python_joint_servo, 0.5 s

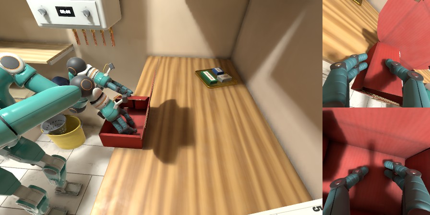R joints 124 25 -81 63 -111 71 -41, 690 83 23, 57 7 -82, 32 -94 14, 36, tips 0 -27 145, 12 26 147, -12 26 146. L joints 66 16 9 120 5 -98 136, 642 214 85, 88 -4 -48, 26 -80 54, 41, tips 0 30 146, 12 -28 147, -12 -28 147. Torso joints 381. Base. Camera 862 -304 492, -10 74 -66, 99 14 1
right.servo_j([2.162, 0.430, -1.409, 1.098, -1.939, 1.242, -0.715])
right.gripper.move(0.036)
right.move_thumb(0.000, -0.027, 0.145)
right.move_index(0.012, 0.026, 0.147)
right.move_middle(-0.012, 0.026, 0.146)
left.servo_j([1.158, 0.279, 0.157, 2.099, 0.088, -1.717, 2.377])
left.gripper.move(0.041)
left.move_thumb(0.000, 0.030, 0.146)
left.move_index(0.012, -0.028, 0.147)
left.move_middle(-0.012, -0.028, 0.147)
torso.move(0.381)
base.move(0.000, 0.000, 0.000)

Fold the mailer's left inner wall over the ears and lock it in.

right.servo_j([2.153, 0.408, -1.423, 1.073, -1.939, 1.243, -0.729])
right.gripper.move(0.047)
right.move_thumb(0.000, -0.038, 0.148)
right.move_index(0.012, 0.025, 0.146)
left.servo_j([1.293, 0.439, -0.006, 1.823, 0.186, -1.839, 2.094])
torso.move(0.380)
